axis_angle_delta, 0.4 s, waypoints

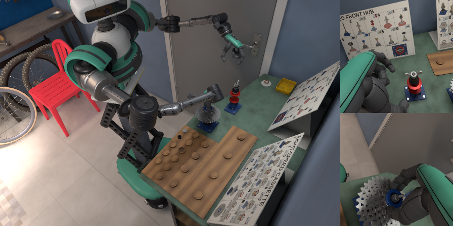R 443 -5 144, 0 1 -100, -29 96 1, 35, tips 13 23 124, 24 69 125, 7 76 126, -9 40 61, -20 39 54. L 525 213 271, -8 -42 -90, -98 20 -1, 40, tips 15 -9 117, 15 -85 118, 6 -43 75, -9 -40 66, -21 -39 60. Base. Camera 567 -792 995, -26 62 -74, 95 28 -10

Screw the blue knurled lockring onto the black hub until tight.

right position: 0.1 0.0 0.0; rotation: 0.01 -0.01 -1.00 33.5; gripper: 2.0; thumb: 0.3 1.3 -0.3; index: -0.1 -0.4 0.0; middle: 0.0 -1.0 -0.2; ring: 0.0 0.1 -0.3; little: 0.0 0.1 -0.3
left position: 0.0 0.1 0.0; gripper: 4.0; thumb: 0.0 -0.1 0.0; index: 0.0 0.0 0.0; middle: 0.0 0.0 0.0; ring: 0.0 0.0 -0.1; little: 0.0 0.0 0.0
base: 0.0 0.0 0.0
